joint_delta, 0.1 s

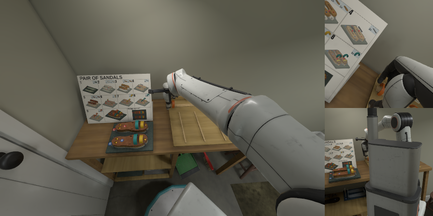R joints -59 6 103 -24 36 13, 394 536 905, 4 5 -100, 69 72 7, 35, tips 22 28 176, 21 105 178, 9 62 105, -14 57 94, -31 56 84. Torso joints 318. Base. Head 43 46. Camera -1 213 1386, 51 47 -72, 68 -73 0

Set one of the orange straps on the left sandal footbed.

R540540458549479438499t500500500i500500500m500500500r500501499l500500500 B500500500
